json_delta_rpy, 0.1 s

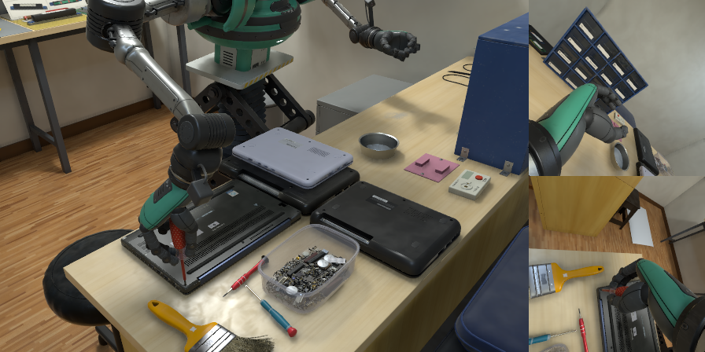R 319 -669 87, 11 20 -97, -77 -61 -21, 10, tips 16 33 124, 24 59 125, 6 57 125, -10 44 56, -22 42 51. L 363 212 207, 37 -93 -2, -93 -36 -3, 42, tips 15 -18 124, 23 -75 126, 6 -75 125, -10 -40 66, -21 -39 60. Base. Camera 764 -1092 584, -47 72 -51, 84 54 -2

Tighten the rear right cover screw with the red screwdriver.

{"right": {"rotation": {"roll": -0.1, "pitch": 0.2, "yaw": -7.6}, "grip": 0.01}}
